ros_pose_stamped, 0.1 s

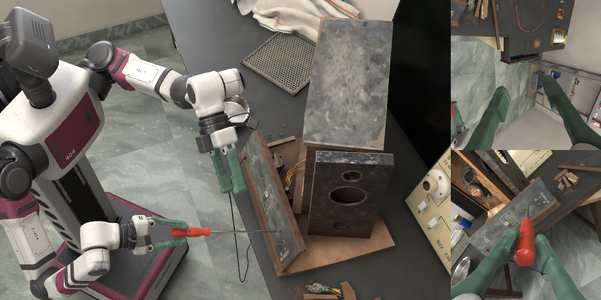R 484 -102 193, 69 61 -39, 15 -65 -75, 21. L 614 -41 418, 54 -54 -64, 66 -19 72, 48. Camera 933 -522 1349, -33 48 -81, 88 46 -8
right_pose: {position: {x: 0.4844, y: -0.1017, z: 0.1934}, orientation: {x: -0.828, y: 0.093, z: -0.371, w: 0.409}}
right_gripper: {position: 0.0207}
left_pose: {position: {x: 0.6143, y: -0.0413, z: 0.4175}, orientation: {x: 0.767, y: 0.484, z: 0.095, w: 0.411}}
left_gripper: {position: 0.0482}

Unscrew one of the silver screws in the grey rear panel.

right_pose: {position: {x: 0.4889, y: -0.0984, z: 0.1926}, orientation: {x: -0.830, y: -0.101, z: -0.451, w: 0.314}}
right_gripper: {position: 0.0001}
left_pose: {position: {x: 0.6170, y: -0.0396, z: 0.4161}, orientation: {x: 0.767, y: 0.485, z: 0.094, w: 0.411}}
